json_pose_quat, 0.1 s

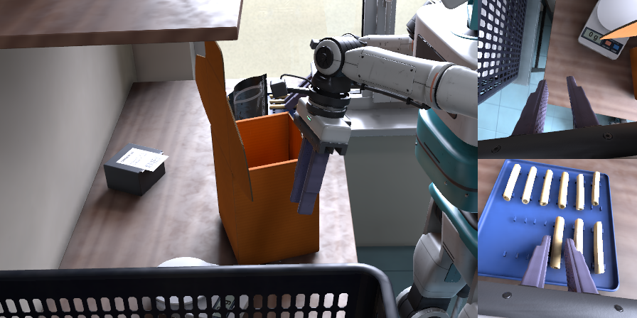R 281 -701 24, 69 -15 -71, -21 -98 0, 23. L 466 212 332, 27 11 -96, 8 -99 -9, 30. Base. Camera 693 1160 1045, -11 -84 -54, -98 17 -6
{"right": {"position": [0.281, -0.701, 0.024], "rotation": [0.039, 0.919, -0.096, 0.381], "gripper": 0.023}, "left": {"position": [0.466, 0.212, 0.332], "rotation": [0.050, -0.988, -0.033, -0.139], "gripper": 0.030}, "base": [0.000, 0.000, 0.000]}

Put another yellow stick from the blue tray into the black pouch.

{"right": {"rotation": [0.040, 0.919, -0.096, 0.381], "gripper": 0.012}}
